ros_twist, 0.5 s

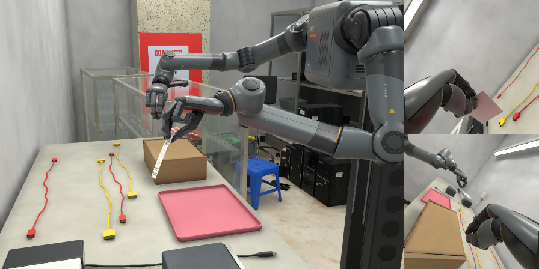R 639 -138 166, 7 42 -90, 17 89 43, 0, tips 16 41 123, 24 52 125, 6 50 124, -13 41 61. L 572 302 204, 56 35 -75, -79 -4 -61, 0, tips 17 -40 122, 24 -52 124, 6 -53 124, -13 -42 57. Base. Camera 528 1137 419, -3 -97 -25, -100 4 0

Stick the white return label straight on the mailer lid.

right_twist: {linear: {x: 0.000, y: 0.000, z: 0.000}, angular: {x: 0.00, y: 0.00, z: 0.00}}
right_gripper: {position: 0.000}
right_thumb: {thumb_x: 0.000, thumb_y: 0.000, thumb_z: 0.000}
right_index: {index_x: 0.000, index_y: 0.000, index_z: 0.000}
right_middle: {middle_x: 0.000, middle_y: 0.000, middle_z: 0.000}
right_ring: {ring_x: 0.000, ring_y: 0.000, ring_z: 0.000}
left_twist: {linear: {x: 0.005, y: -0.268, z: -0.008}, angular: {x: -0.13, y: -0.23, z: -0.02}}
left_gripper: {position: 0.000}
left_thumb: {thumb_x: 0.000, thumb_y: 0.000, thumb_z: 0.000}
left_index: {index_x: 0.000, index_y: 0.000, index_z: 0.000}
left_middle: {middle_x: 0.000, middle_y: 0.000, middle_z: 0.000}
left_ring: {ring_x: 0.000, ring_y: 0.000, ring_z: 0.000}
cmd_vel: {linear: {x: 0.000, y: 0.000}, angular: {z: 0.000}}
